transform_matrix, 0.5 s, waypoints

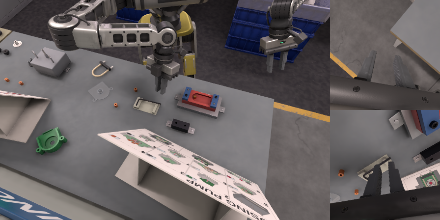R 399 -97 70, 30 -16 -94, 74 66 13, 14. L 395 346 101, 40 14 -90, 0 -99 -16, 34. Base. Camera 838 -137 673, -50 6 -86, 16 99 -2
right matrix: -0.603 0.738 0.304 0.399 0.731 0.663 -0.160 -0.097 -0.320 0.126 -0.939 0.070; gripper: 0.014
left matrix: 0.916 -0.005 0.400 0.395 -0.068 -0.987 0.145 0.346 0.394 -0.160 -0.905 0.101; gripper: 0.034
base: 0.000 0.000 0.000

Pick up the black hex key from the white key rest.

right matrix: -0.926 0.100 0.365 0.390 0.034 0.982 -0.184 -0.116 -0.377 -0.158 -0.913 0.068
left matrix: 0.916 -0.005 0.400 0.395 -0.068 -0.987 0.145 0.345 0.395 -0.160 -0.905 0.101
